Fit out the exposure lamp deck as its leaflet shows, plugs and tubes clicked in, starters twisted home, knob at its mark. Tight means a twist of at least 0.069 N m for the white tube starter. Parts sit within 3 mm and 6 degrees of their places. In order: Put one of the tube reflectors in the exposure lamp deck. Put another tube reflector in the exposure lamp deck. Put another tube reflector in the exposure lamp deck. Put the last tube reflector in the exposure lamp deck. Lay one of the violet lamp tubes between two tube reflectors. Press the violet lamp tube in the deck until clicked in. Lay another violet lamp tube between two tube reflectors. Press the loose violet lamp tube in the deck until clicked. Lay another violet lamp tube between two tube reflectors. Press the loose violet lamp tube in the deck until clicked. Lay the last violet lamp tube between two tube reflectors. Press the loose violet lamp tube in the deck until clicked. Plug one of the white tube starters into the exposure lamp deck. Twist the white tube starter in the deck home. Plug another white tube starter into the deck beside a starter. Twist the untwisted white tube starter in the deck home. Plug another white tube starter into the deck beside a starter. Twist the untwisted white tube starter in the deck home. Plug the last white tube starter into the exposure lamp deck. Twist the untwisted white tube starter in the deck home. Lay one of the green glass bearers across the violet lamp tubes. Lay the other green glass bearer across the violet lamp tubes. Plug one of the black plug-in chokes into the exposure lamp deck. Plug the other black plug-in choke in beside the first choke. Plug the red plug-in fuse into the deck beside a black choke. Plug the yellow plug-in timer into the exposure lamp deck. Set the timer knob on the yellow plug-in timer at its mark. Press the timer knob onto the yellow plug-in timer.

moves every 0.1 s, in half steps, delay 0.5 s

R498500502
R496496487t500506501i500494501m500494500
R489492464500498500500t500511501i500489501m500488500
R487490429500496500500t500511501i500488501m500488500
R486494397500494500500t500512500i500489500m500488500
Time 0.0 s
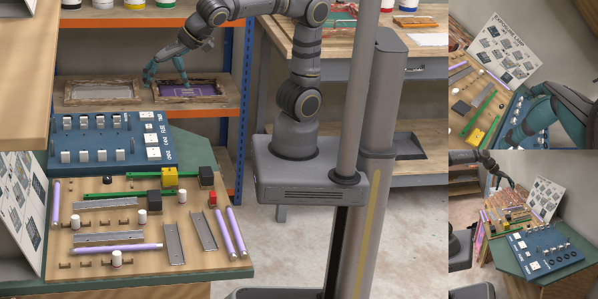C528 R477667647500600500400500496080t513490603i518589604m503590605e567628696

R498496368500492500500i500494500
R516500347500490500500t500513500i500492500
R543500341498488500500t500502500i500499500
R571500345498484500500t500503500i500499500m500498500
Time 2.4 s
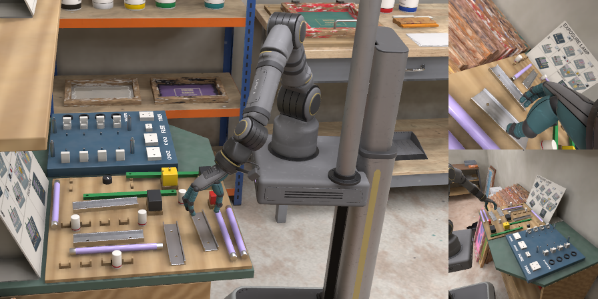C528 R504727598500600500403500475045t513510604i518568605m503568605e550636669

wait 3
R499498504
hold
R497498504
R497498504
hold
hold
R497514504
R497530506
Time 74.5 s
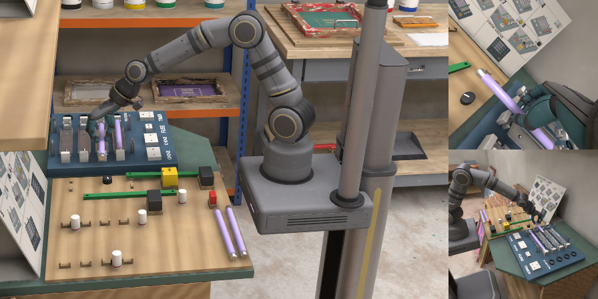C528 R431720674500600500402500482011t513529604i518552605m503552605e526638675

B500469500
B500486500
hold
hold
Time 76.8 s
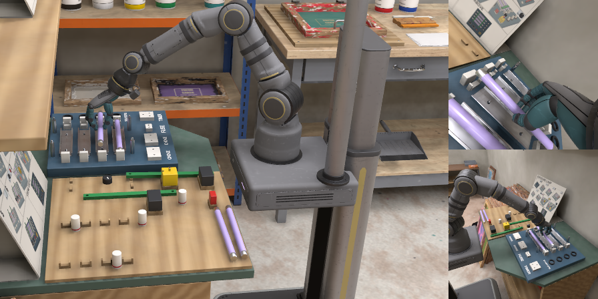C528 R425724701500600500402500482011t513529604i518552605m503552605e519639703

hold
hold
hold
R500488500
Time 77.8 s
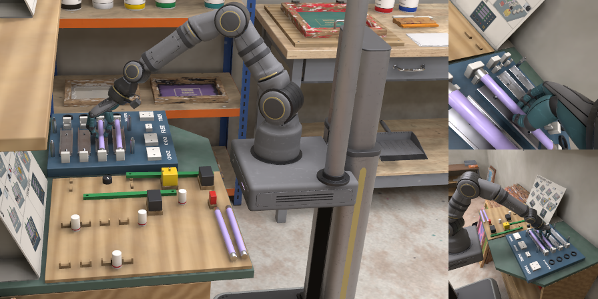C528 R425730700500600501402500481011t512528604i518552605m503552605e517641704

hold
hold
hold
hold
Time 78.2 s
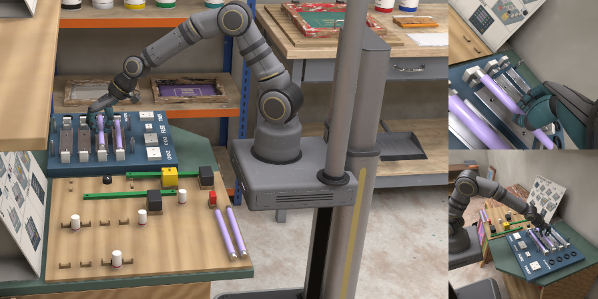C528 R425726700499600501402500482011t512528604i518552605m503552605e518639703

R499512502
R499524502500502500500
R499528502
R500526500
hold
R500508500
hold
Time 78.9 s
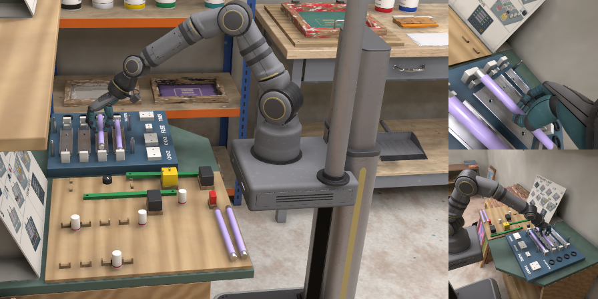C528 R425726700499600502402500482011t512528604i518552605m503552605e518639703

Rt502512496m501495497
hold
hold
Rt501506499i499496499m500497500
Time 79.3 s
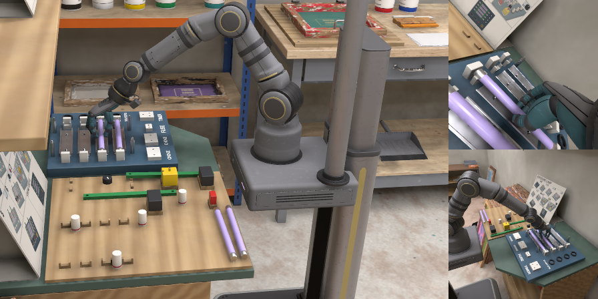C528 R425730700499600502401500483011t512528604i518551605m503552605e516641704

Rt499500500i499500500m499500501
R499496502498498499500t500499500i500501500m499501500
R499488502496498499500t500499500i501502500m500502500
R499480502t500499500i501502500m500502500
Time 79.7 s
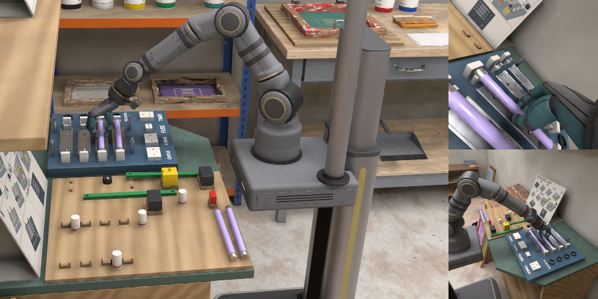C528 R425731701499600502401500483011t513528604i518551605m504552604e516641704

R499476502
Rt500498500i500501500
hold
Rm500501500
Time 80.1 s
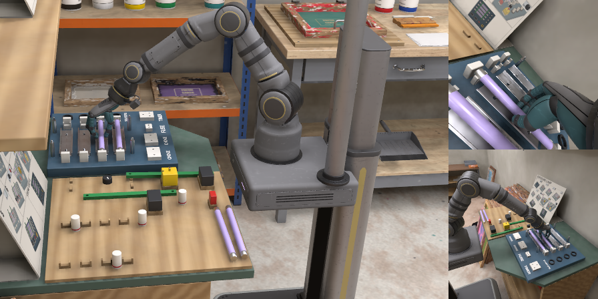C528 R425730701499600501402500483014t512526604i518553605m503553605e516641704

R500498500i499501500
hold
hold
R500498500t500505500i500496500m501495500
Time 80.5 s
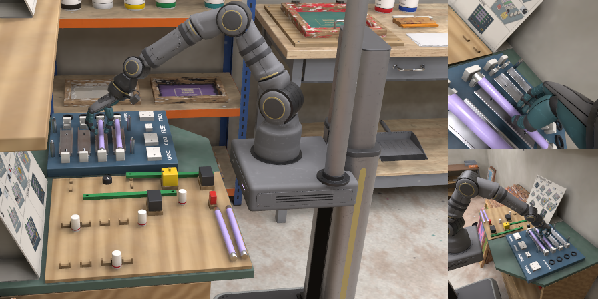C528 R425727701500600500402500482017t512525604i518554605m503555605e518640704

R500496500
Rt500505500i500496500m500495500
Rt500505500i500496500m500495500
R499500502i500496500
R499502502t501511497i500493498m500496499
R499506502t500501500i500498500m500499500
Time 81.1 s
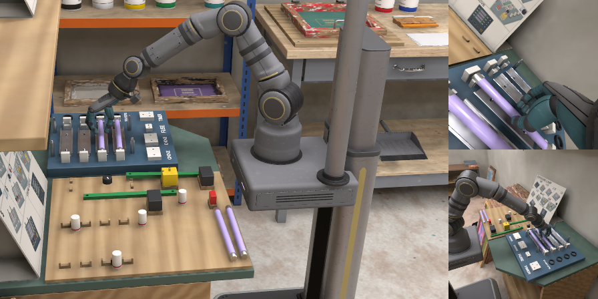C528 R425727701500600500402500482012t512527605i518553605m504552605e518640704

R500508500
R500514500t500496501
R500518500
R500524500
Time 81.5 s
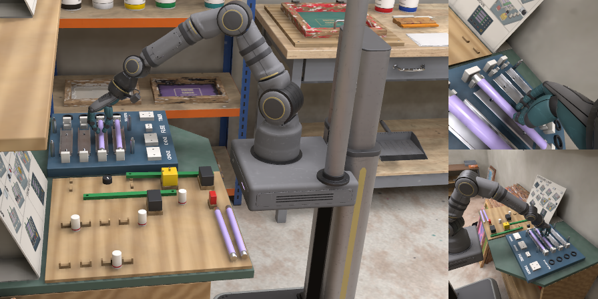C528 R425727701500600500402500482004t512531604i518549605m504548605e518640704

R500528500
hold
hold
R502518501
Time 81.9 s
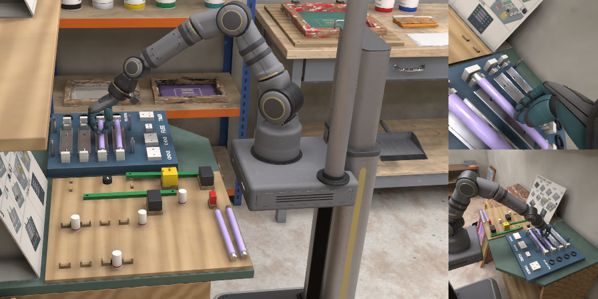C528 R425728701499600500402499482002t512532604i518547605m503548606e517640704

R502510501m500498499
R502502501t501504499i500497499m500497499
R500496500t501506498i500496498
R500496500
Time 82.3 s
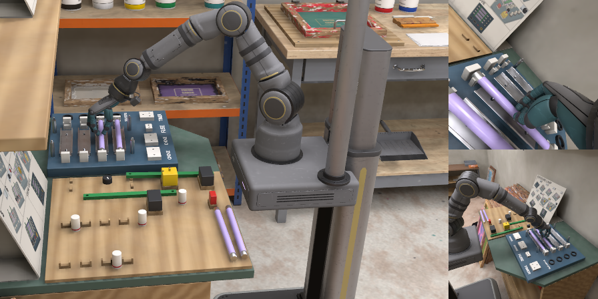C528 R425729701498600500402499482004t512531604i518547605m503548606e517641705

Ri500496499
hold
hold
hold
R502502501t500501500i500499500m500498499
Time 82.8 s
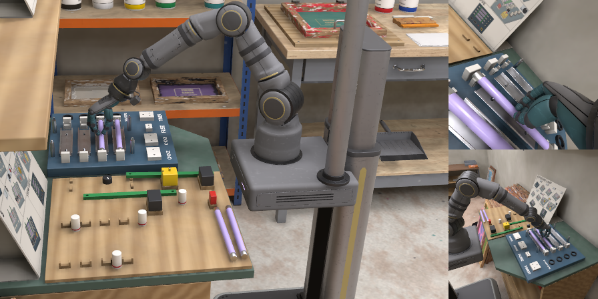C528 R425728701500600500402500482002t513533604i518547605m503549606e517640704

R502506501t500496501i500504500m500502499
R501510502t500490502i500509501m500506500
R499514502t500488502i500510501m500508500
R499514502t500489501i500509501
R498512499i500506500m500503500
Rt500498500i500502500
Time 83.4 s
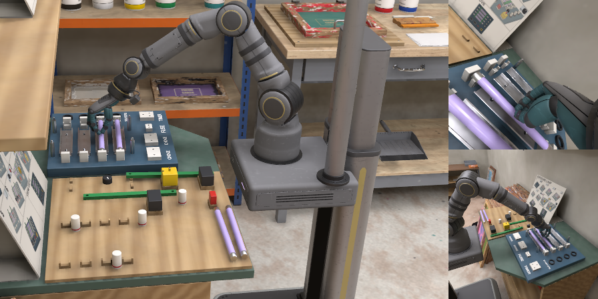C528 R425728701500600500402500482000t513535603i518545605m503548606e517640704

Ri500499500
R500502500
hold
hold
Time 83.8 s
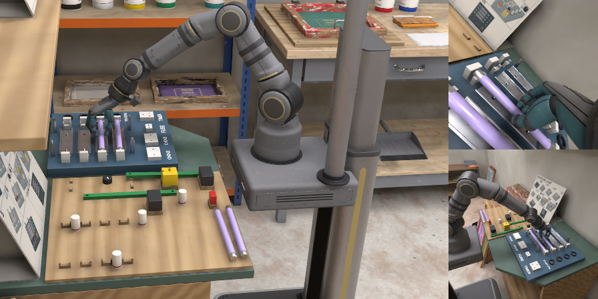C528 R425730701500600500402500482019t513523605i518556606m503556605e517641705

Rt500506500i500495500m500495500
Rt501512497i500492498m500496499
Rt500503500i500497500m500498500
Rt500504499i500496499m500498499
Rt501516494i499488496m500494498
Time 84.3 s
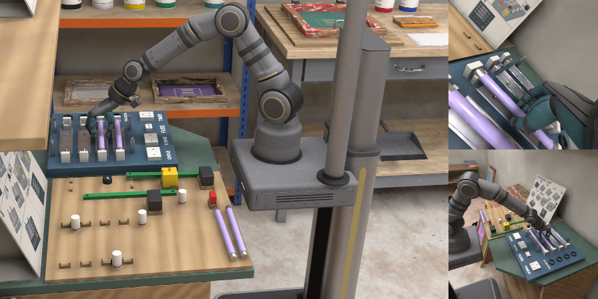C528 R425731701500600500402500482021t513522605i518556606m503556605e516641705

Rt503528487i499481492m501490496
Rt503529486i499480491m501490496
Rt503527487
Rt503525488i498482492
Rt503523490i500484493m500492496
R499496502t503520492i501485494m500493497
R499494502t502518493i501487495m500494497
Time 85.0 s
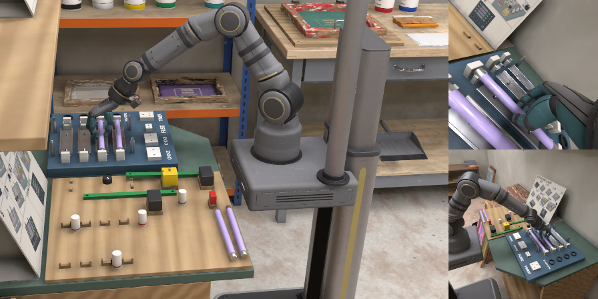C528 R425731701500600500402500482010t513529604i519551605m504552605e516641705

Rt502516494i500489496m500495498
Rt501514495i500490496
Rt501513496i500491497m500496499
hold
Ri499490497m500495498
hold
Rt501510497i499493498m500497499
Rt500503499i500498499m500499500
R500494500t500499500i500501500m500501500
R499472496t500499500i500501500m500501500
R496450484t500499500i500502500m500502500
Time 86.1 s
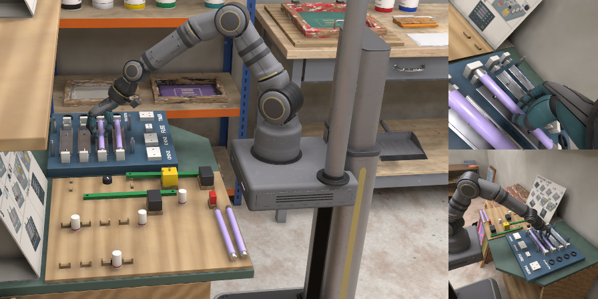C528 R425730701500600500402500482011t513528604i518551606m503552605e517641705

R491450445t500498500i500503500m500503500
R488466400t500495500i500504500m500504500
R495484358
R509494333500498500500
R528498325
R545498323500498500500
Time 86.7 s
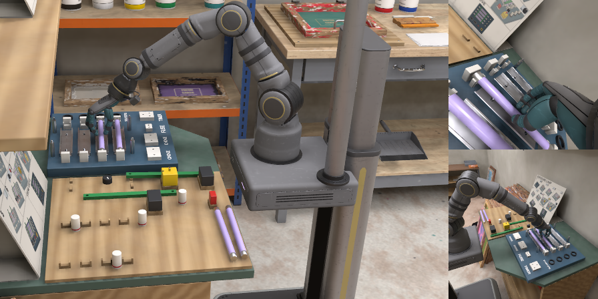C528 R425726700500600500402500482015t513526605i518553606m503554606e518639702

R560500328
R572498332
R585500337
R595498343
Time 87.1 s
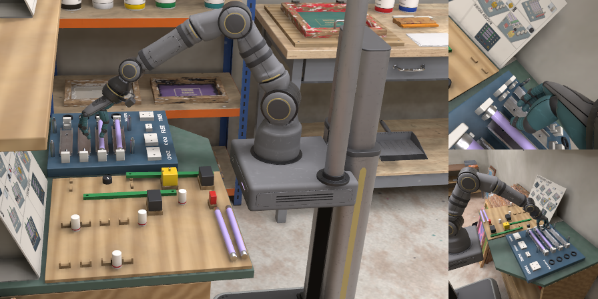C528 R425723678500600500402500482022t513522605i518557606m503557606e519637689

R606498348500498500500
R615498355
R626500365
R634500373
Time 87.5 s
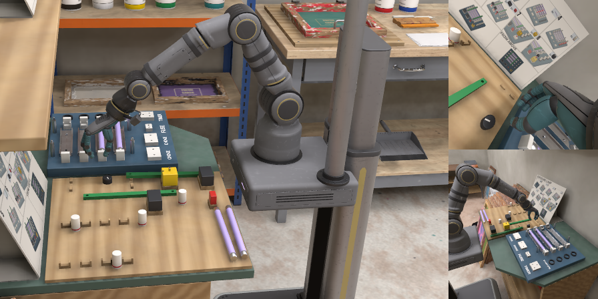C528 R434723650500600500402500481023t513522605i518557606m503557606e525636675

R643500385
R649498394
R655498409
R657498422
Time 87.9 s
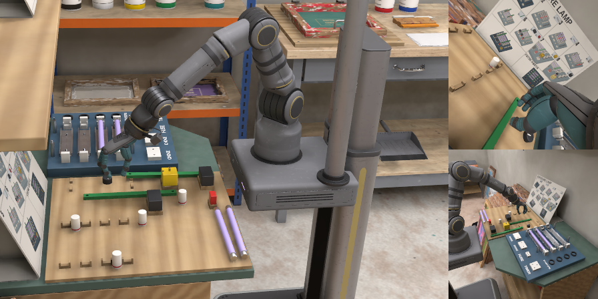C528 R449723629500600501402500481023t513522605i518557606m503557606e533635667

R652500439498498499500
R643500455
R631500473
R617502485
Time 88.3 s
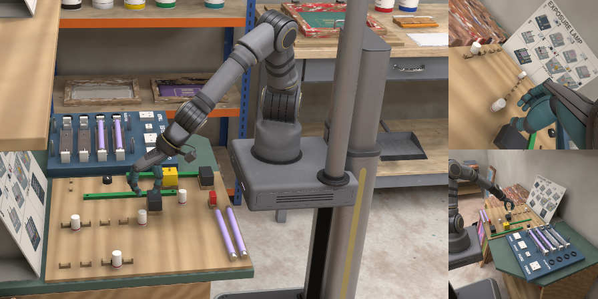C528 R474723607500600500402500480023t513522605i518557606m503557606e547634663

R598510494
R575522502
R545532503
R522536503
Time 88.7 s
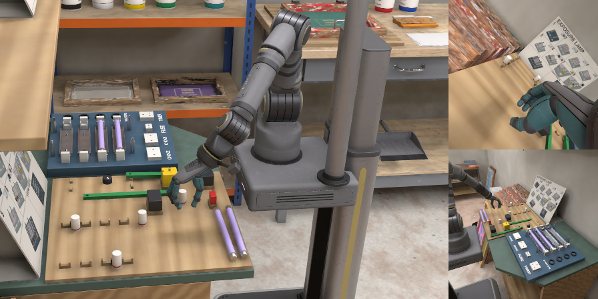C528 R498723597499600500402499480023t513522605i518557606m503557606e554633664

R506526502
hold
R499504502
hold
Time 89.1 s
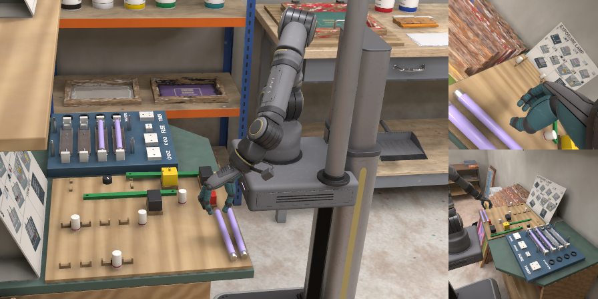C528 R513724596499600500402499480023t513522605i518557606m503557606e556632666

hold
hold
hold
hold
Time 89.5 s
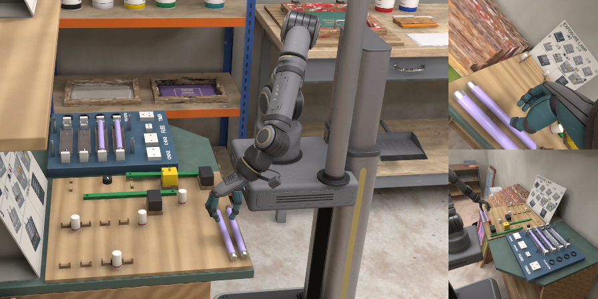C528 R516729596500600500402500480023t513522605i518557606m503557606e558633664

hold
R497498503
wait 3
R498516501
R498532501
R498544501
R498544501
R499538504
R499530504
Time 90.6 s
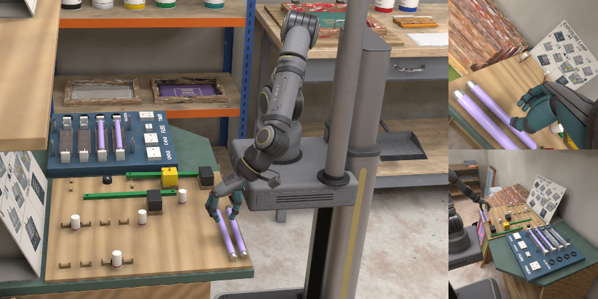C528 R516729596500600500402500480023t513522605i518557606m503557606e558633663

R499518502
hold
hold
hold
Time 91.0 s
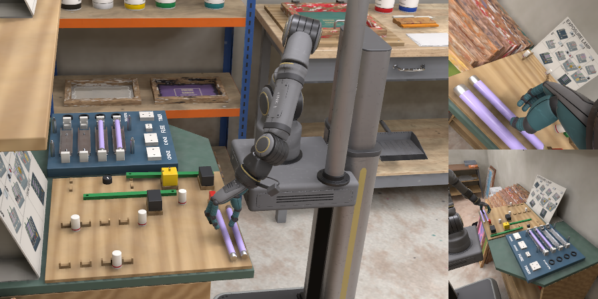C528 R516736596500600500402500480023t513522605i518557606m503557606e559636659

hold
R498500501t500505500i500495500m500495500
R498502501t500506500i500494500m500494500
Ri500494500m500494500
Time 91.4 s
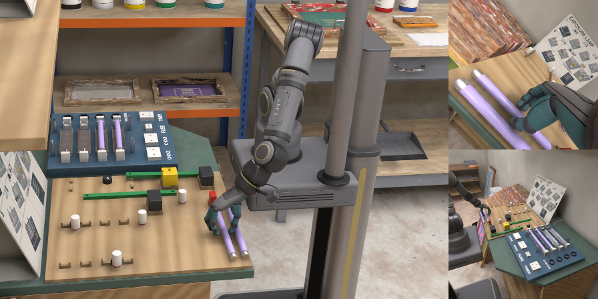C528 R516739596500600500402500480023t513522605i518557606m503557606e560637657

Rt500501500i500498500m500499500
Rt500505499i499496499m500498499
R499496502t501511496i499493497m500497498
R498478501t501514495i499491497m500496498
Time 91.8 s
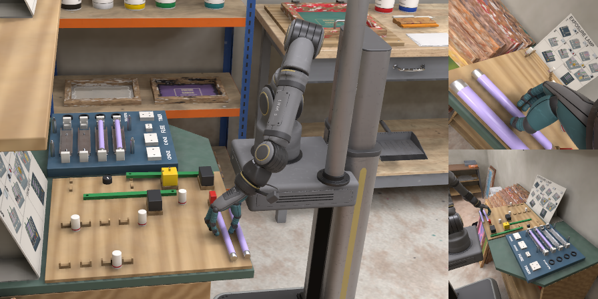C528 R516739596500600500402500480019t513523605i518555606m503555606e560637657

R495456503
R480428502t501513496i500491497m500495498
R460412502
R419416507
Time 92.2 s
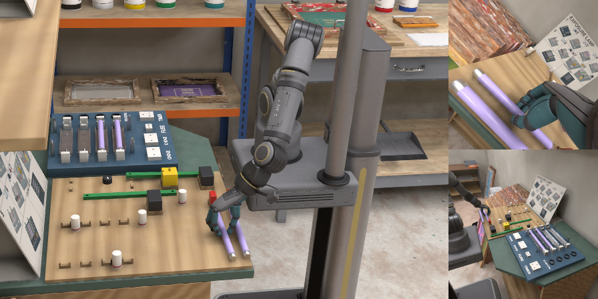C528 R516739596500600500402500480013t513526605i518551606m503552605e560637657

R379434514
R348460527
R335480542
R332494558
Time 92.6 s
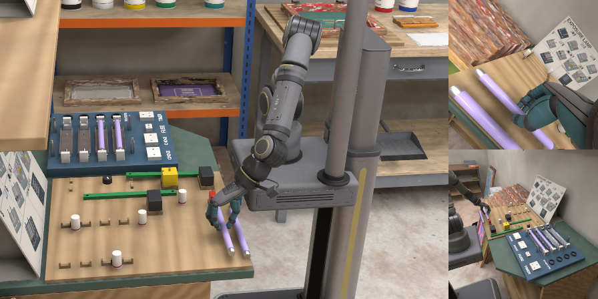C528 R515734596500600500402500480011t513527604i517551605m503552605e558635660

R332498571500502500500
R337498582
R343498592
R350498603
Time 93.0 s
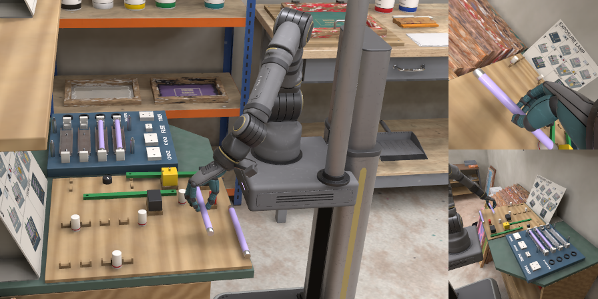C528 R499722597500600500402500480011t513527604i518551605m503551605e553632665

R355498613
R363498622
R371498630
R379498637
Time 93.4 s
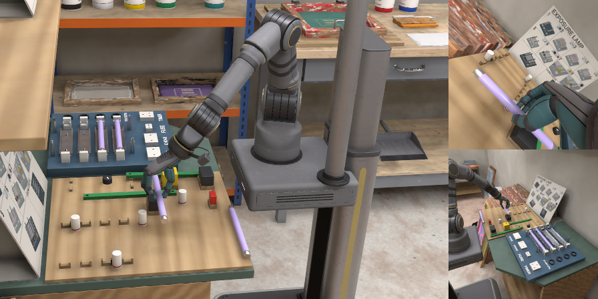C528 R473722607501600500402501480011t513527604i518551605m503551605e544634663

R385498645499502502500
R394500652
R403500657
R417500659
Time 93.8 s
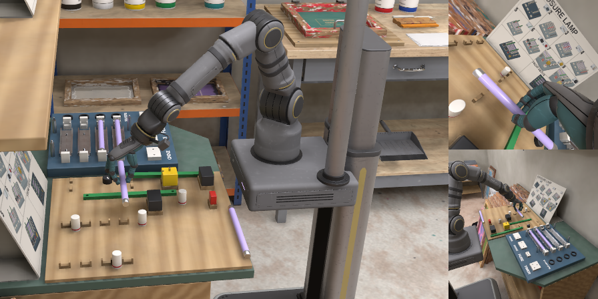C528 R449721624501600500402501480011t513527604i518551605m503551605e533635666

R427498660
R441498654
R452498644
R466498632
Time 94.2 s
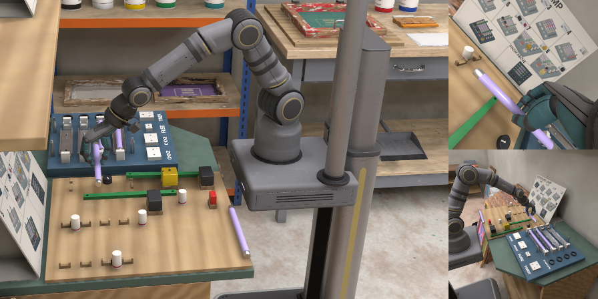C528 R428722649500600500402500481011t513527604i518551605m503551605e519639678

R477498618
R486498600500502500500
R494502584
R497508560
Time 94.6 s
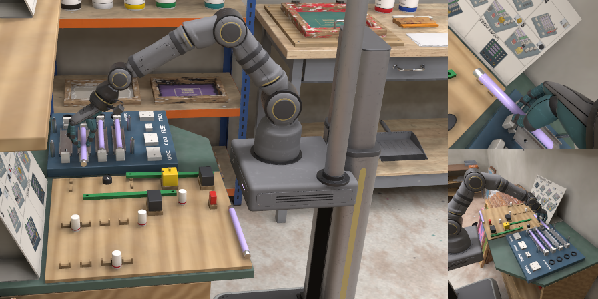C528 R417722674500600500402500481011t513527604i518551605m503551605e512642690

R500518535
R501516517t500513496m501496499
R500510506
hold
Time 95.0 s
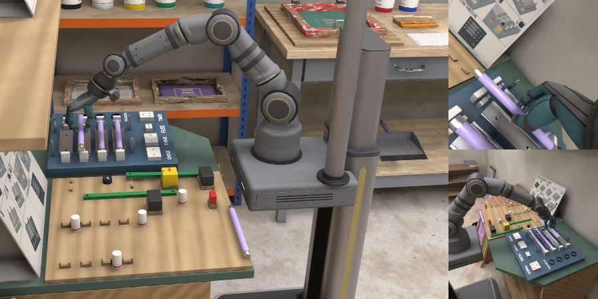C528 R413721693500600500402500482011t513527604i518551605m503551605e510645699

hold
hold
hold
hold
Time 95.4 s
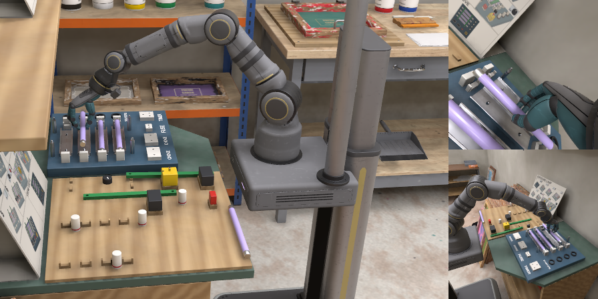C528 R413724699500600500402500482011t513527604i518551605m503552605e509646702

hold
hold
R502500501
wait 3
R502516501502504501500
R502532501502510501500t502513496
R502540501
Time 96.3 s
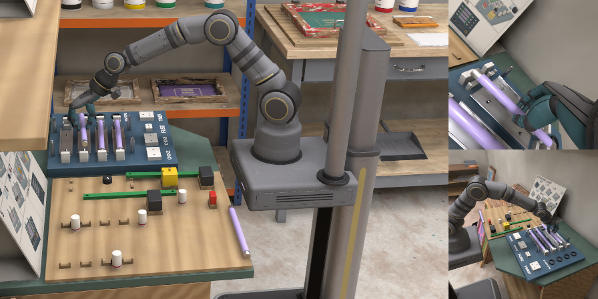C528 R413724699500600500402500482011t512527604i518551605m504552605e509646702

R500534500502506501500
R502522501
hold
hold
hold
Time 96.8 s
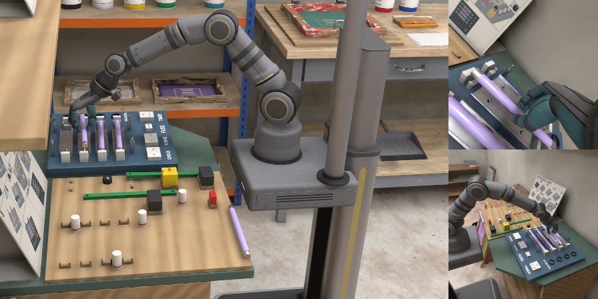C528 R413726699500600500401500484011t512527604i518551605m504552605e509646701

hold
R500502500t501509497i499493497m500496498
Rt500503499i500498499m500499499
R500494500498494499500t500499500i500501500m500501500
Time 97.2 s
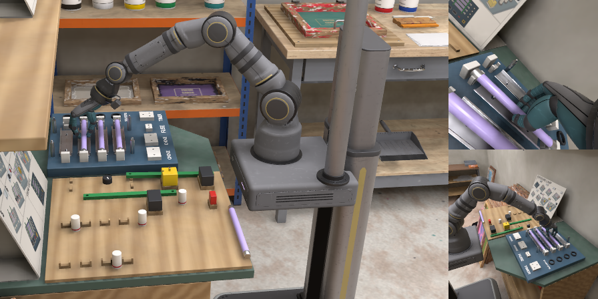C528 R413730699500600501401500487011t513527604i518551605m504552606e508647700

R500486500498490499500t500499500i500501500
R500480500t500498500i500502500m500502500
R500478500t500498500i500502500m500503500
R500482500t500498500
R500490500i500502500
